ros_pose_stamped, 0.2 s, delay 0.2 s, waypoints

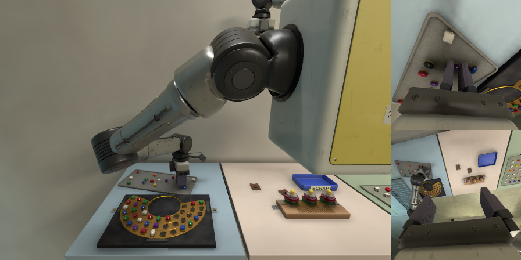R 525 46 569, 0 0 -100, 0 -100 0, 94. L 447 359 22, 0 0 -100, -98 -22 0, 14. Camera -340 317 456, 97 -2 -25, -2 -100 1
right_pose: {position: {x: 0.5252, y: 0.0456, z: 0.5691}, orientation: {x: -1.000, y: 0.000, z: 0.000, w: 0.000}}
right_gripper: {position: 0.0940}
left_pose: {position: {x: 0.4473, y: 0.3593, z: 0.0215}, orientation: {x: -0.781, y: 0.625, z: 0.001, w: 0.001}}
left_gripper: {position: 0.0137}

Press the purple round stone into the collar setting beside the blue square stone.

right_pose: {position: {x: 0.5252, y: 0.0455, z: 0.5695}, orientation: {x: -1.000, y: 0.000, z: 0.000, w: 0.000}}
left_pose: {position: {x: 0.4473, y: 0.3593, z: 0.0365}, orientation: {x: -0.782, y: 0.623, z: -0.003, w: -0.001}}
left_gripper: {position: 0.0000}
